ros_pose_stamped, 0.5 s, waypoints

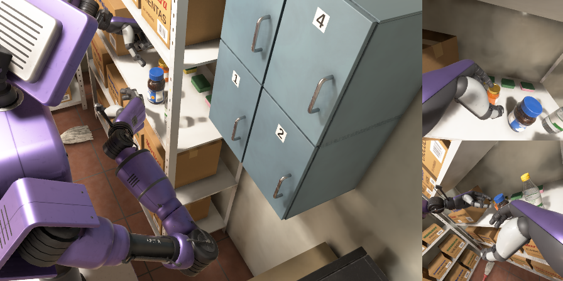R 418 328 113, -21 90 -37, 97 23 0, 101, tips 26 18 218, 42 145 219, 11 146 219, -17 70 116, -37 68 104. L 671 517 142, 26 -67 -69, -94 -34 -2, 53, tips 26 -27 218, 26 -136 219, 11 -76 129, -17 -70 115, -38 -70 102. Camera 72 -918 1320, 39 55 -74, 88 -47 11
right_pose: {position: {x: 0.4180, y: 0.3279, z: 0.1134}, orientation: {x: -0.516, y: -0.649, z: -0.347, w: 0.439}}
right_gripper: {position: 0.1012}
right_thumb: {thumb_x: 0.0259, thumb_y: 0.0180, thumb_z: 0.2177}
right_index: {index_x: 0.0417, index_y: 0.1452, index_z: 0.2193}
right_middle: {middle_x: 0.0114, middle_y: 0.1457, middle_z: 0.2192}
right_ring: {ring_x: -0.0171, ring_y: 0.0703, ring_z: 0.1158}
right_little: {little_x: -0.0370, little_y: 0.0684, little_z: 0.1043}
left_pose: {position: {x: 0.6707, y: 0.5166, z: 0.1419}, orientation: {x: 0.751, y: -0.531, z: 0.326, w: 0.218}}
left_gripper: {position: 0.0528}
left_thumb: {thumb_x: 0.0260, thumb_y: -0.0272, thumb_z: 0.2179}
left_index: {index_x: 0.0259, index_y: -0.1361, index_z: 0.2191}
left_middle: {middle_x: 0.0110, middle_y: -0.0762, middle_z: 0.1293}
left_ring: {ring_x: -0.0174, ring_y: -0.0704, ring_z: 0.1154}
left_little: {little_x: -0.0376, little_y: -0.0698, little_z: 0.1024}

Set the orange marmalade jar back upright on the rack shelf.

right_pose: {position: {x: 0.4176, y: 0.3292, z: 0.1133}, orientation: {x: -0.514, y: -0.652, z: -0.346, w: 0.438}}
right_gripper: {position: 0.1009}
right_thumb: {thumb_x: 0.0260, thumb_y: 0.0182, thumb_z: 0.2178}
right_index: {index_x: 0.0418, index_y: 0.1454, index_z: 0.2193}
right_middle: {middle_x: 0.0114, middle_y: 0.1470, middle_z: 0.2192}
right_ring: {ring_x: -0.0172, ring_y: 0.0707, ring_z: 0.1156}
right_little: {little_x: -0.0369, little_y: 0.0685, little_z: 0.1040}
left_pose: {position: {x: 0.6104, y: 0.5164, z: 0.1517}, orientation: {x: 0.752, y: -0.522, z: 0.330, w: 0.232}}
left_gripper: {position: 0.0534}
left_thumb: {thumb_x: 0.0261, thumb_y: -0.0270, thumb_z: 0.2174}
left_index: {index_x: 0.0259, index_y: -0.1360, index_z: 0.2191}
left_middle: {middle_x: 0.0110, middle_y: -0.0762, middle_z: 0.1292}
left_ring: {ring_x: -0.0174, ring_y: -0.0705, ring_z: 0.1149}
left_little: {little_x: -0.0367, little_y: -0.0683, little_z: 0.1040}
